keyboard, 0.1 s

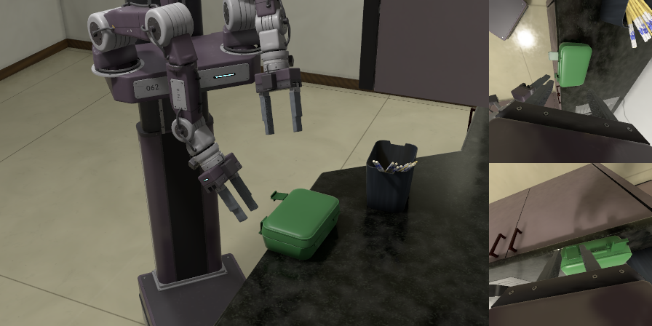R -24 910 1336, 53 79 -31, 50 0 86, 44. L 74 719 1417, 9 89 -45, 75 -35 -56, 78. Camera 979, -2 50 87, 100 3 0

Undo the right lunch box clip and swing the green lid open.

R> d1 f1 s1 L> a8 f13 s18 k2 e2 j2
